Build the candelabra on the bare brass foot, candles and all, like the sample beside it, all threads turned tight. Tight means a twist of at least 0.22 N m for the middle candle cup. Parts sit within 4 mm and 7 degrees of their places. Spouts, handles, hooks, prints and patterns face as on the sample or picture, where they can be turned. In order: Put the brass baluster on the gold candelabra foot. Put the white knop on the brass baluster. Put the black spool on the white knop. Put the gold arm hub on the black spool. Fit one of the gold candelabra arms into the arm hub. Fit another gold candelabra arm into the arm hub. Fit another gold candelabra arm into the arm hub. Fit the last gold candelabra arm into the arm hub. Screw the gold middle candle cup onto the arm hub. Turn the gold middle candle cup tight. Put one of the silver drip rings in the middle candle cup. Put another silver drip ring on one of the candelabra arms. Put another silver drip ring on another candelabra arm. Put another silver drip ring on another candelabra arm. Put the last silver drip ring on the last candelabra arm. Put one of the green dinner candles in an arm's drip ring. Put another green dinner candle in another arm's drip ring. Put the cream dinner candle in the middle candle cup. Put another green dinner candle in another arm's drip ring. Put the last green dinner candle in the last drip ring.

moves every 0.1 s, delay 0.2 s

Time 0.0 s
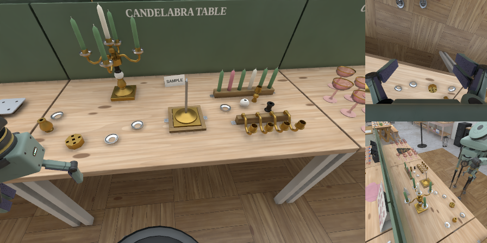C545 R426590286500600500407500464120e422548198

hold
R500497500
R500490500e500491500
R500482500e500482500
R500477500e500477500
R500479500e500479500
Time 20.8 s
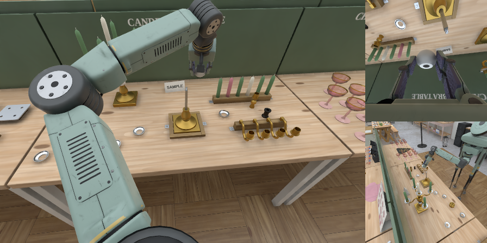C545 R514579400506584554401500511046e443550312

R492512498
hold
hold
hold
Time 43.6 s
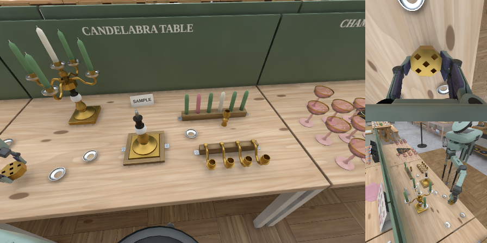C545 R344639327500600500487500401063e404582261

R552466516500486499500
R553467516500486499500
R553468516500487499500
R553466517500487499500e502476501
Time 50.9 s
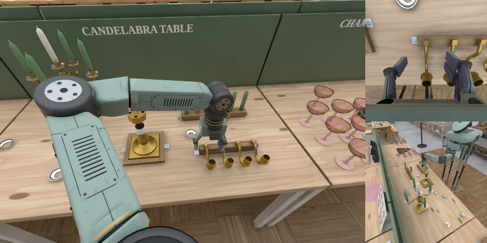C545 R525634348499600504600500509086e442555314

hold
hold
R500507499500499499460
R500514498500498499460
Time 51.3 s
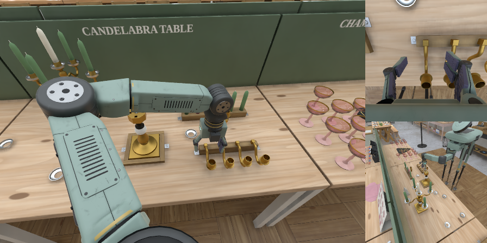C545 R525635347500600504600500508086e442556315

R499521498500499500460
R500522499501500500460
R500520499500500500461
R500515499
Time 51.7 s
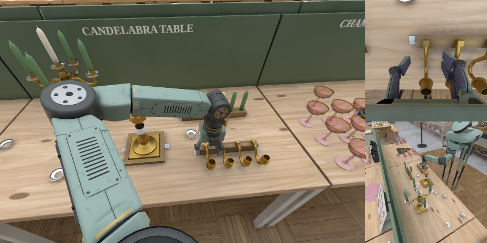C545 R525642347500600504600500510068e442558315

R499509500
hold
hold
hold
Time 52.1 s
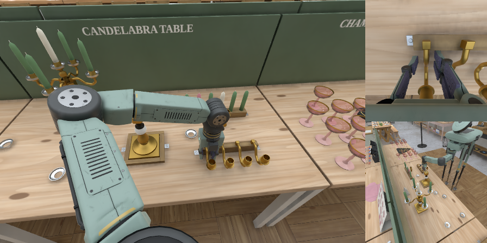C545 R525647347500600504600500510034e442562316

R500500500500500500466
hold
hold
hold
hold
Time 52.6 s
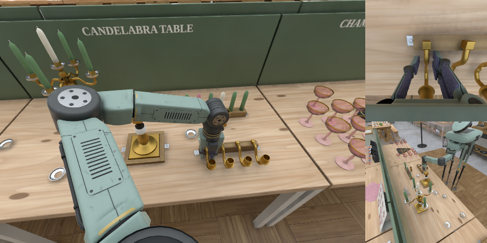C545 R525647347500600504600499510027e442562316

hold
hold
hold
R500495500
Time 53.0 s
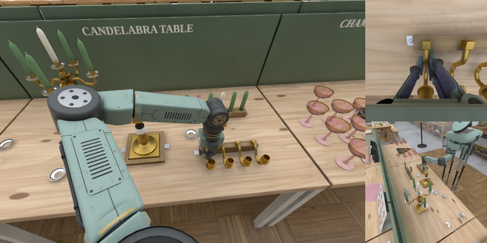C545 R525647347500600504600499510010e442562316

R500487499
R500478499
R500472499
R494466500500503500500
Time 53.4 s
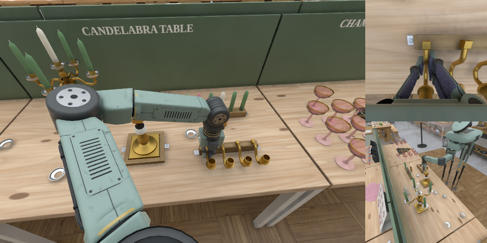C545 R525645346500600504599499510009e442560316

R484460501500510500500
R472456504500518500500
R461456506499524500500
R455459508499527501500e471498470
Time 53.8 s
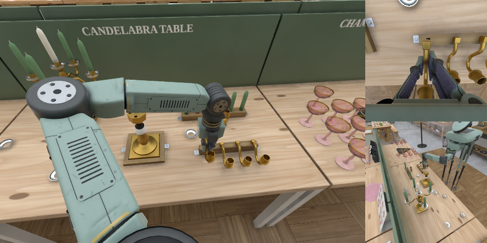C545 R522631346500600505600499504009e439554311

R452461509499529501500
R450461509499530501500
R451463509499528501500
R449462510499527501500
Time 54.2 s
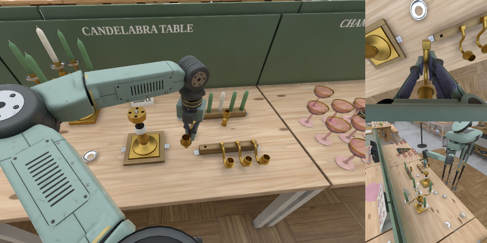C545 R504613349502600504594499467009e427551298

R450464509500526501500
R447464510500527501500
R445467510500527502500
R444473511499528502500
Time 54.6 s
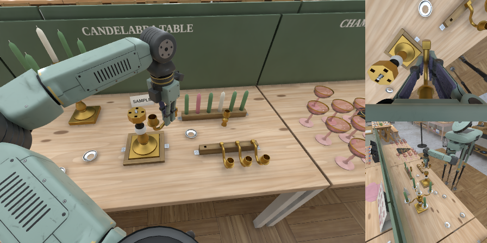C545 R484597353503600502574499433009e419552288

R441481511500529502500e495493485
R442492511500529501500e494496486
R443503511500528501500e495497487
R456512509500522502500e496499490
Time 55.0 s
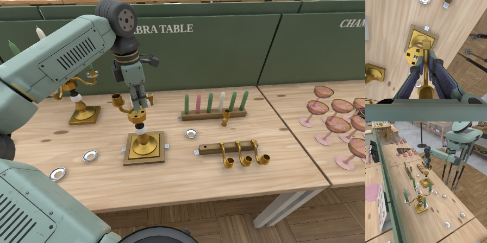C545 R461586357502600501542500409009e416551282

R474517505501512502500e496502493
R490514502501506501500
R497508501
hold
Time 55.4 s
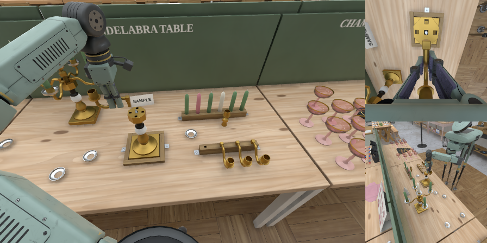C545 R442589361502600500513500401009e414551278

hold
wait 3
R501500501
hold
hold
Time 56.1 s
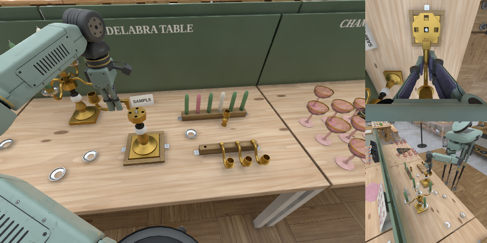C545 R441591361501600501510501401009e413553277

hold
R500501499
R500504499499499500500
R499505500
R500505500498499500500
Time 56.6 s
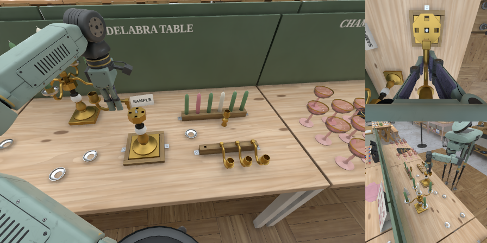C545 R442592361501600501510501401009e413553277

R500505500
R500506500
R500506500
R500505499
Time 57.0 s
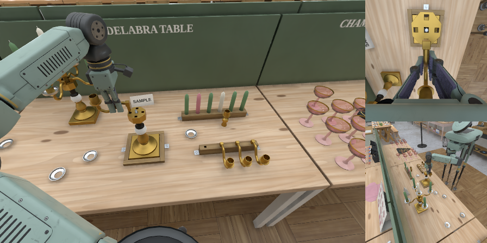C545 R441594361501600499512498401009e414553278

R500505500
R500505500
R500505500
R500505500
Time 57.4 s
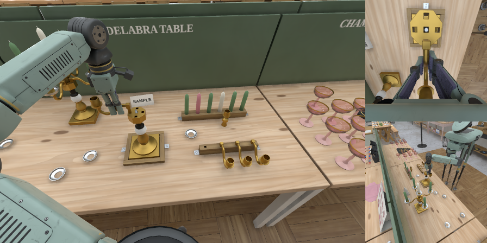C545 R441596361501600499512499401009e413555278

R500506500
R500506500
R500506500
R500505500
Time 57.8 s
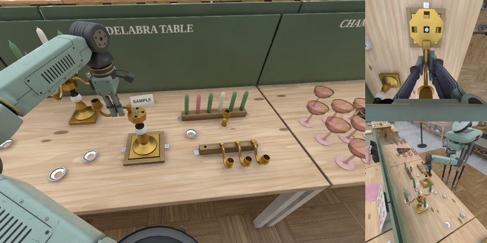C545 R441599361501600499512499401009e413556278

R500505500
R500505500
R500504500
hold
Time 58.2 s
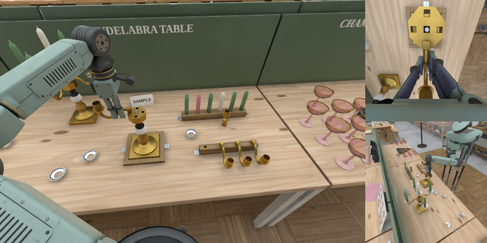C545 R441601361501600499512498401009e412557278

hold
R500501500500500500524
hold
hold
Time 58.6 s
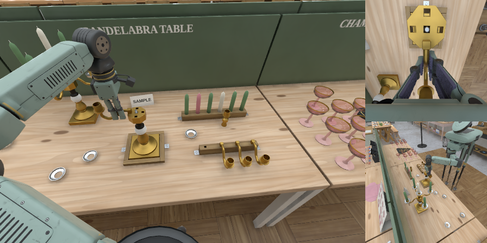C545 R441602361502600499512499401009e412557278

hold
hold
hold
hold
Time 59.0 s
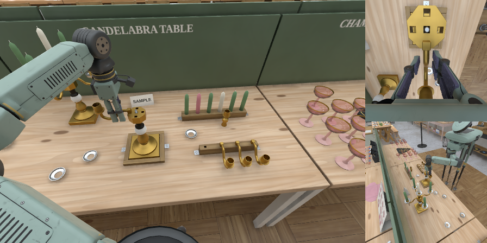C545 R441602361502600499512499401033e412558278

hold
R500495500
R500487500
R500478500
R501473500
R510472499500496500500
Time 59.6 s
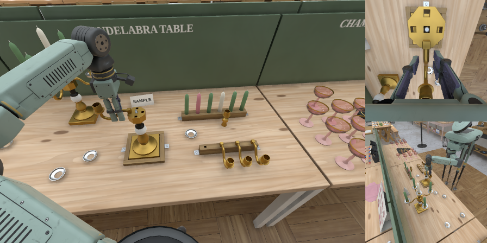C545 R441600361502600499512499401034e412556278

R525473497500490500500
R541481495500484500500
R553493493500478500500
R559504493500475499500
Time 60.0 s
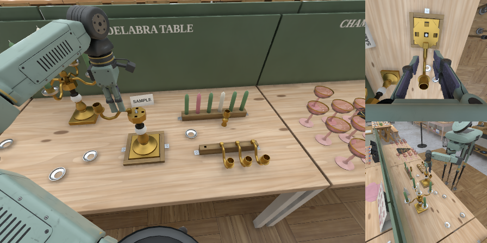C545 R446589361502600499518499402034e415550279

R562512493500475499500
R561518492500475499500
R559523492501475499500e511506523
R558527493501476499500e511514528
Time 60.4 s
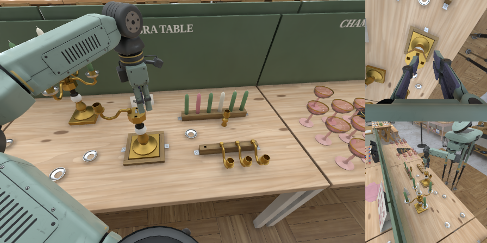C545 R469589358502600500549499413034e420544283

R556529494501477499500e512519531
R556530493500476499500e518511531
R554530493500476499500e521504528
R555532494501475499500e526503530
